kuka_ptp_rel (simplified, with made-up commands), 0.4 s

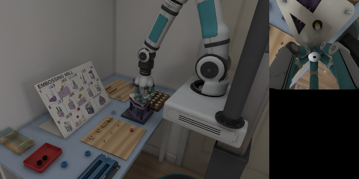R joints 1 13 144 0 23 -167, 375 -4 156, 1 0 -100, -97 23 -1, 21, tips 0 -17 147, 18 -5 147, 11 16 147, -11 15 147, -17 -6 146. Torso joints 721. Base. Camera -65 792 686, 47 -75 -46, -83 -55 5

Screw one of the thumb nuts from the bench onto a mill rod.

PTP_REL {A1 0.01, A2 1.04, A3 -0.08, A4 -0.02, A5 -0.96, A6 0.00}
GRIP(5.7)
